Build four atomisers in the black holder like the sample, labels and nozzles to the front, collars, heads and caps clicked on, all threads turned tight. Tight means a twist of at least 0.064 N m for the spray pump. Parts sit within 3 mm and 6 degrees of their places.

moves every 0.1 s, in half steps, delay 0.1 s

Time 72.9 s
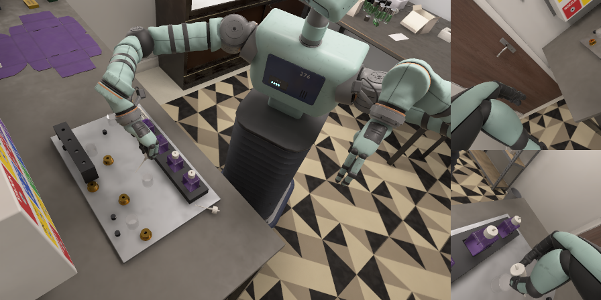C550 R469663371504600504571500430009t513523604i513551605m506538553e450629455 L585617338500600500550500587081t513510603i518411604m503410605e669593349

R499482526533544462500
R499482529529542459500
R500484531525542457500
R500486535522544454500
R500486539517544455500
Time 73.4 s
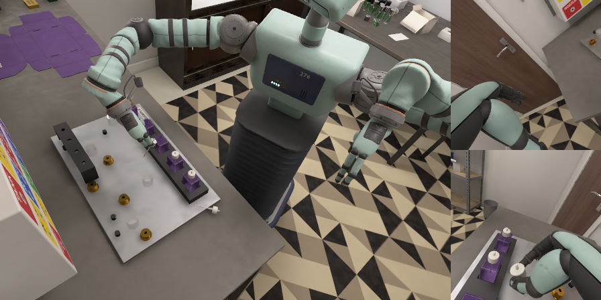C550 R470659379547586519537500407009t513523604i513551605m506538553e449625464 L585617338500600500550500587081t513510603i518411604m503410605e669593349

R502486546512544453500
R504486553509542453500e507510582
R504490556506536459500e512518582
R505496555503526470500e514514569
R506498541500514481500e511508545
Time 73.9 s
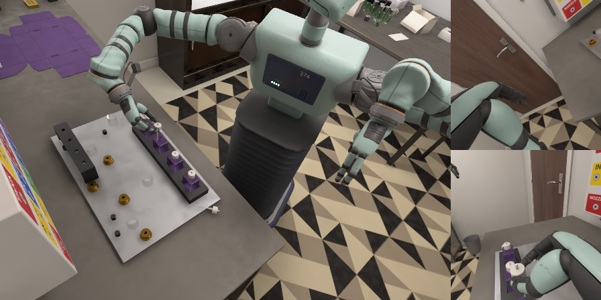C550 R471656392580560502502500400009t513523604i513551605m506538553e452626485 L585617338500600500550500587081t513510603i518411604m503410605e669593349

Re505508516
hold
R503498501
hold
hold
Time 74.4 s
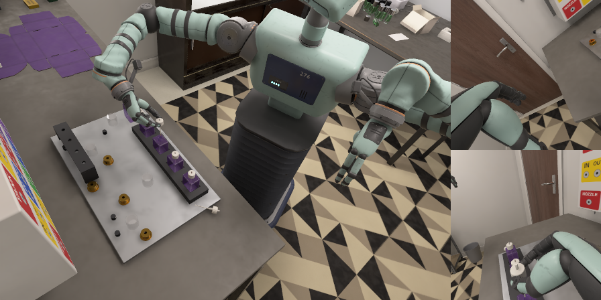C550 R472656394582557500500500400009t513523604i513551605m506538553e452627488 L585617338500600500550500587081t513510603i518411604m503410605e668593349

hold
hold
R504498502
Rt502511497
hold
hold
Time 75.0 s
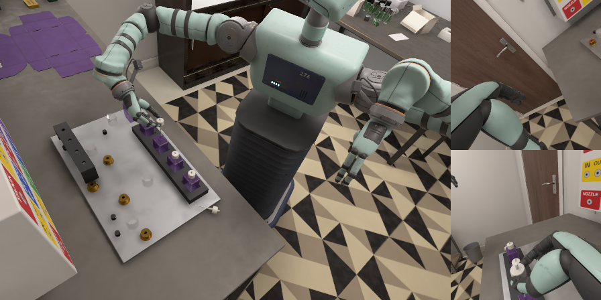C550 R472656394582558500500500400009t513523604i513551605m506538553e452627488 L585617338500600500550500587081t513510603i518411604m503410605e668593349

R500516500501500502500e500522493
R498534497502500503500e502540492
R501540497e505548492
R502540499e508550493
R501538502e510552494
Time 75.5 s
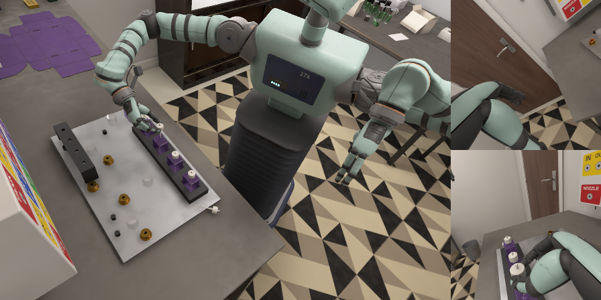C550 R472663393581558501500501400009t513523604i513551605m506538553e453636487 L585617338500600500550500587081t513510603i518411604m503410605e669593349

R501534502e511548496
R503520501e507528496
R503504501e502512496
Re500500500
hold
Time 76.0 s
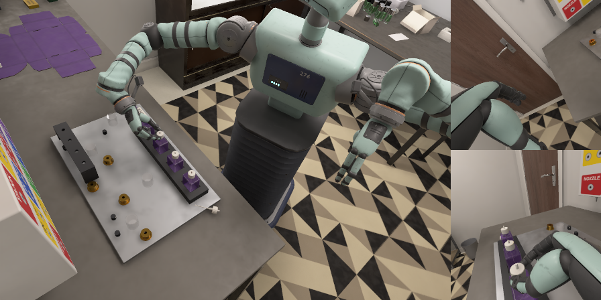C550 R472670393581559501500501400009t513523604i513551605m506538553e455642487 L585617338500600500550500587081t513510603i518411604m503410605e669593349

hold
hold
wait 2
R500496500
hold
hold
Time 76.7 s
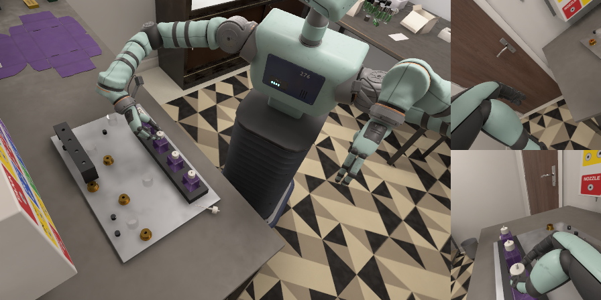C550 R471670393581559501500501400009t513523604i513551605m506538553e455642487 L585617338500600500550500587081t513510603i518411604m503410605e669593349

hold
R503500501
R504506502499500503500
R502508503
R501506502
hold
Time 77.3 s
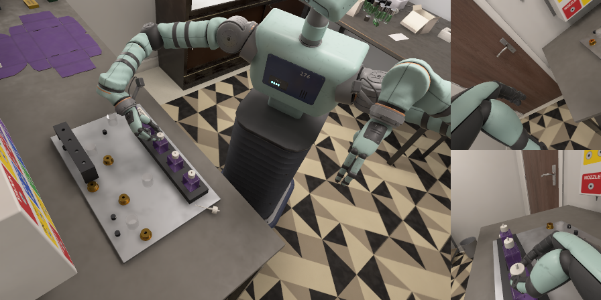C550 R472672393580560500500501400009t513523604i513551605m506538553e455643487 L585617338500600500550500587081t513510603i518411604m503410605e669593349

hold
hold
Rt500505499i500495499
Rt499500500i500499500
Rt500499500i500501500
R503496501500498500500t500498500i500501500
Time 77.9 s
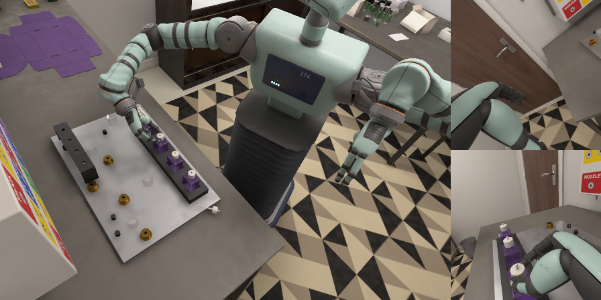C550 R472672393580560500500501400011t513522604i513553606m506538553e455643487 L585617338500600500550500587081t513510603i518411604m503410605e669593349

Rt501498500i500502500
R501492502t501497500i500503500
R501470502t500496500i500506500m500499504
R506450499499502503500t500498500m500500505
R522448482499502514500i500504500m500500505
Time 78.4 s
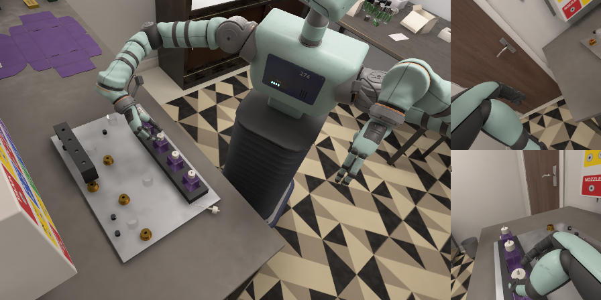C550 R472666393580560501500501400017t513518604i513558606m506537556e454640487 L585617338500600500550500587081t513510603i518411604m503410605e669593349

R541456464502500531500m499500505
R558470449504500549500m499499504
R569482440505500562500m500499504
R569488440504498568500m500500502
R563492446505498570500e493482395
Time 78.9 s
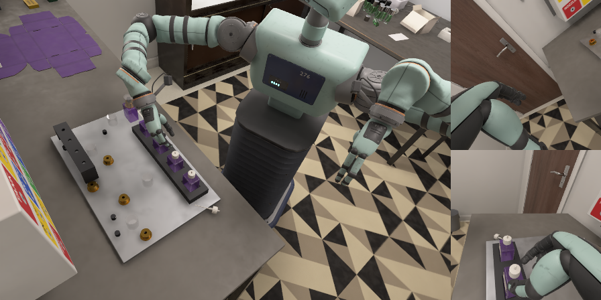C550 R484661381550587504500505400018t513518604i513560606m505536562e450630477 L585617338500600500550500587081t513510603i518411604m503410605e668593349

R561498449506500571500e501492378
R558500449505500570500
R556502450506500569500
R557506452509500569500
R559510450509500569500
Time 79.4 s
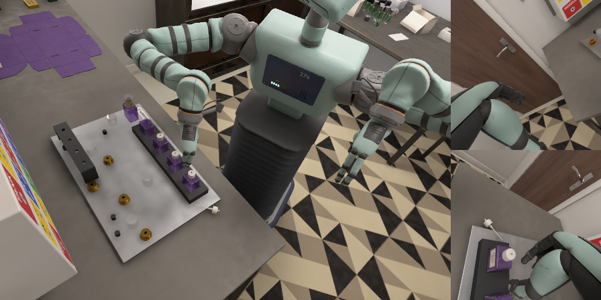C550 R499663365480597512496511401018t513518604i513560606m505537562e455624435 L585617338500600500550500587081t513510603i518411604m503410605e668593349

R561514449509500569500
R562522448511498568500
R563530446512498567500
R565546442511500565500e644512394
R565558442512500558500e648542420
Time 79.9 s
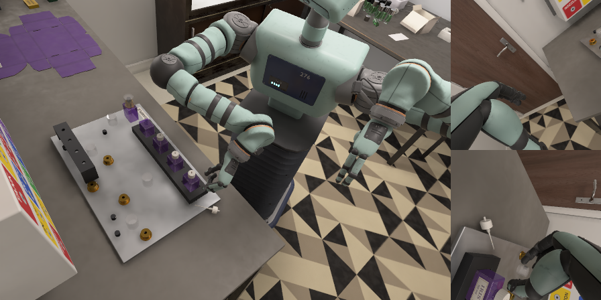C550 R514670349425563520487516402018t513518604i513560606m505537562e487619400 L585617338500600500550500587081t513510603i518411604m503410605e668593349

R548560459508498540500
R526554482505498520500
R508534498
R500512504502500499500
hold
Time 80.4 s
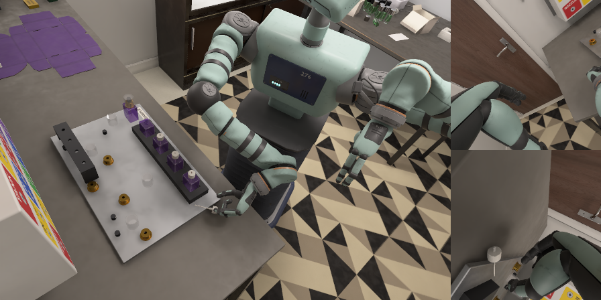C550 R521680343414546522485517403018t513518604i513560606m505537562e504627393 L585617338500600500550500587081t513510603i518411604m503410605e668593349

hold
R499498503
hold
R498504504t500501500i500499500
R496514505500502500500
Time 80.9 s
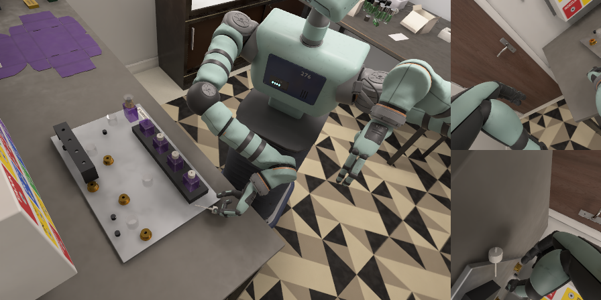C550 R521681343414546522485517403018t513518604i513560606m505537562e503628394 L585617338500600500550500587081t513510603i518411604m503410605e669593349

R499522505
R500524504
R498524504
R498522504
R500522504
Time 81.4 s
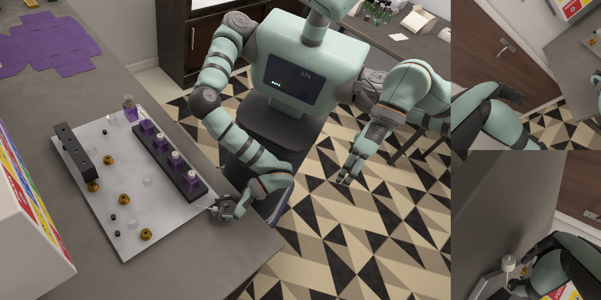C550 R520687343414546523484518403017t513519604i513560606m505537562e505632394 L585617338500600500550500587081t513510603i518411604m503410605e669593349

R500522504
R499516503
hold
hold
R498500504
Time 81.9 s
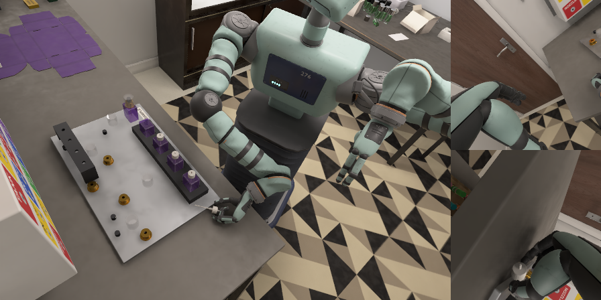C550 R521692343414546523484518403017t510518604i513560606m505537562e506635394 L585617338500600500550500587081t513510603i518411604m503410605e669593349

hold
Rt503505501i500494500
hold
Rt503505500i500494500
Rt503507500i500494500
Rt503508500i500494500
Ri500493500
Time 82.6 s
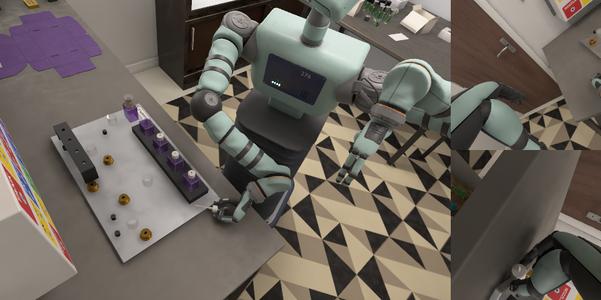C550 R521692343414546523484518403011t509521605i513552606m505537562e506635394 L585617338500600500550500587081t513510603i518411604m503410605e668593349

Rt504506499i501495499
Rt504510497i501492497m500500499
Rt505514496i502488495m500500497
R498498504t505515496
R498488504t505514496m500500497
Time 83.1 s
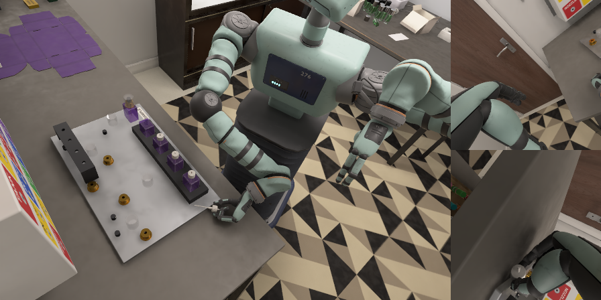C550 R520692343414546522484518403009t509522605i513550606m505537560e506635394 L585617338500600500550500587081t513510603i518411604m503410605e668593349

R498468504m500500497
R495444508499502498500t503511497i502491497
R489428513497504495500t500507498i501494498m500500497
R475418529496506489500t500508498i501492497e450430507
R456412547494510478500t500510498i501490497m500500498e428400520
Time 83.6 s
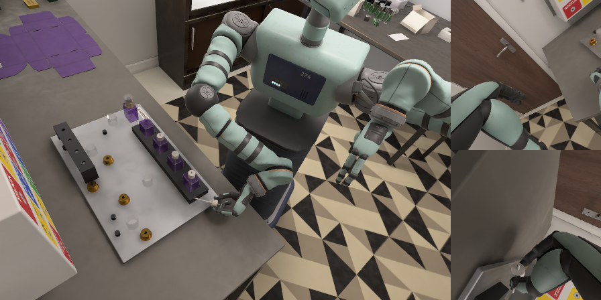C550 R519680345416549523483517403009t511523604i513551606m505537556e498624395 L585617338500600500550500587081t513510603i518411604m503410605e668593349

R440414564491516466500t501511498m500500498
R431422575488520456500t501512497i502489496m500500498
R425432578483524449500t501512497i502488496
R425442578481526446500m500501498
R426452575479526445500m500501499e393502632
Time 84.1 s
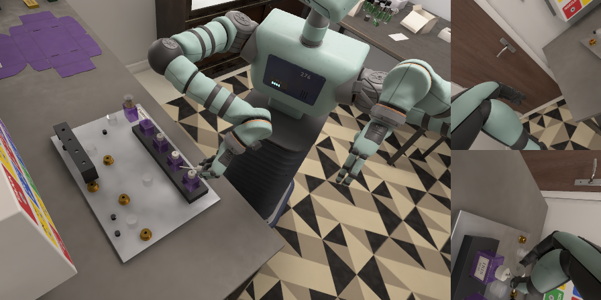C550 R502660363445579526474513404008t510523605i513551606m505537554e468606417 L585617338500600500550500587081t513510603i518411604m503410605e669593349

R428460574477526446500e405522648
R429466573473526448500e426524659
R429470573471526448500
R429476576471526448500
R430478577470524450500
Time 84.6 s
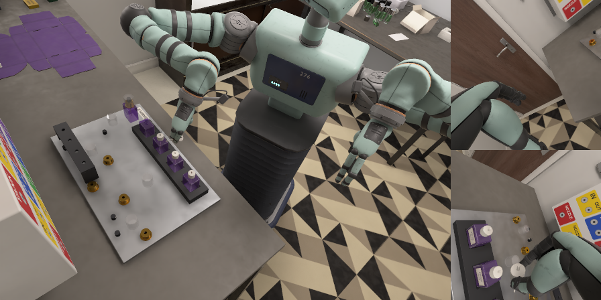C550 R487653380491599512458507409009t510523605i513551606m505538553e451609453 L585617338500600500550500587081t513510603i518411604m503410605e669593349

R429484580467524452500
R428490583465524453500
R428496583465522458500
R429506580468520463500e584426585
R435516567472516473500
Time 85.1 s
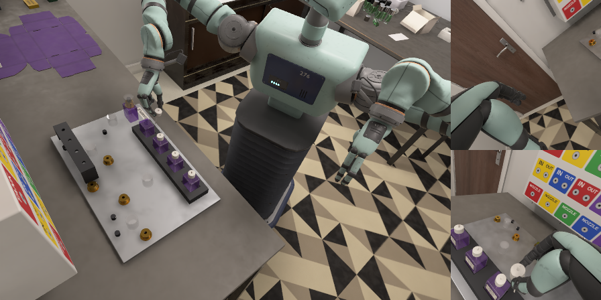C550 R467650403537590476441503420009t510523605i513551606m505538553e469586504 L585617339500600500550500587081t513510603i518411604m503410605e669593349

R453528542482512485500
R478530522491506494500
R495516510
Rt501510497i502489496
Rt501509498i502491497
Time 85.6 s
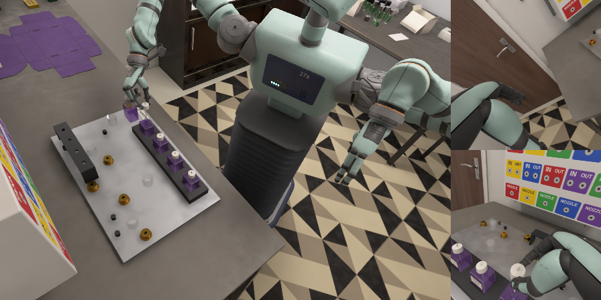C550 R458656411544582462435500424009t510523605i513551606m505538553e471587509 L584617338500600500550500587081t513510603i518411604m503410605e668593349

Rt501506499i501494498
R501496502m500499502
R501498502
R500512500m500499502
R498528497499500498500
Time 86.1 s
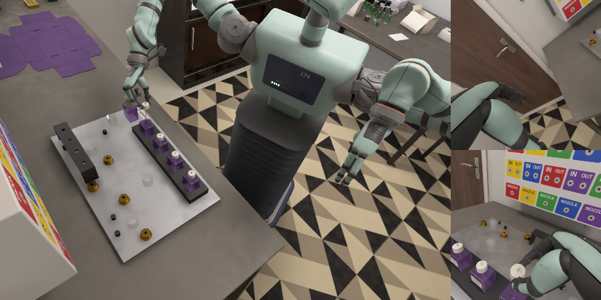C550 R459656411544582463435500424009t510522605i513551605m505537554e470588508 L585617338500600500550500587081t513510603i518411604m503410605e668593349

R498538497
R498538501
R499538503
R501534502
R502520503
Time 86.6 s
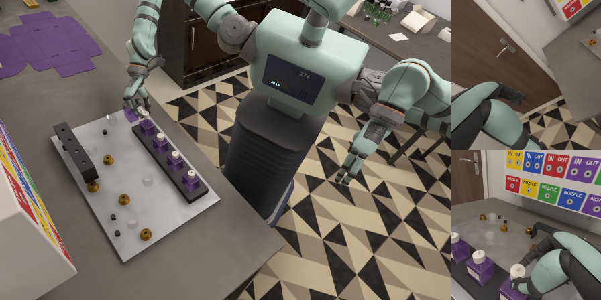C550 R458667410544581462435501424009t510522605i513551605m505537555e465591504 L585617338500600500550500587081t513510603i518411604m503410605e668593349

hold
hold
hold
R501502502
R501506502
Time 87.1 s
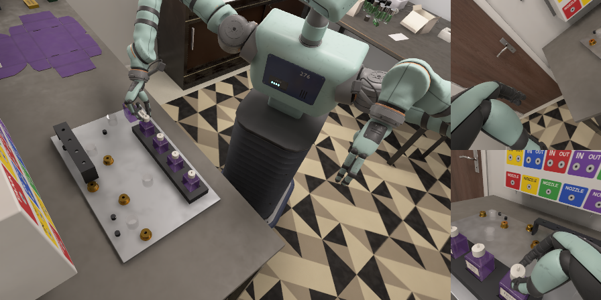C550 R458670410544581462435501424009t510522605i513551605m505537555e465592503 L585617338500600500550500587081t513510603i518411604m503410605e668593349

R501508502
R501506502
R501502502
hold
hold
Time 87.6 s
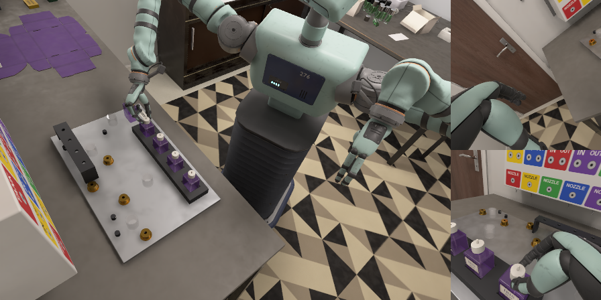C550 R458672410544581463435501424009t510522605i513551605m505537555e464592502 L585617338500600500550500587081t513510603i518411604m503410605e668593349

Rt500503499i500497499
R501496502500498500500t499500500i500499500
Rt500499500i500501500
Rt500498500i500501500
Rt500498500i500502500
R501492502500498500500t500497500i500503500
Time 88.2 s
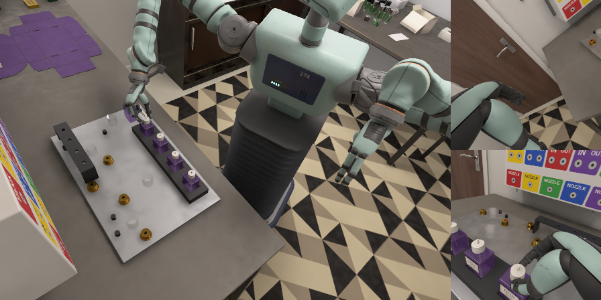C550 R458671410545581463435501424012t509520605i513553606m505537555e464593503 L585617338500600500550500587081t513510603i518411604m503410605e668593349

R501474502500500500500t502495500i500507500m500500502
R501454502t503498500m500500504
R501446502500502500500m500500504
R503450501m500500505
R503470501
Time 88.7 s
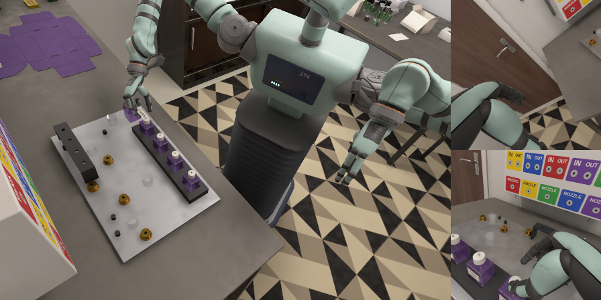C550 R458662410544582463435501424018t512517605i513560606m505537559e467590506 L585617338500600500550500587081t513510603i518411604m503410605e668593349

hold
hold
R501498502
hold
Rt500498500i500505500m500500504
Rt500489501i501514501m499501518
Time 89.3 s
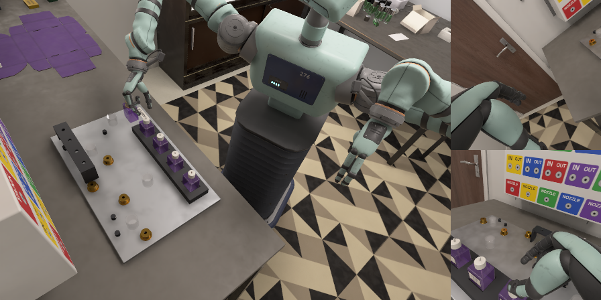C550 R458660410545581463435501424018t512518605i513560606m505537562e469589507 L585617338500600500550500587081t513510603i518411604m503410605e668593349

Rt500479500i504521500m499519535
Rt501476498i505520499m500547537
Rt501482498i506516498m501546524
Rm501535507
Rt500496499m501516500
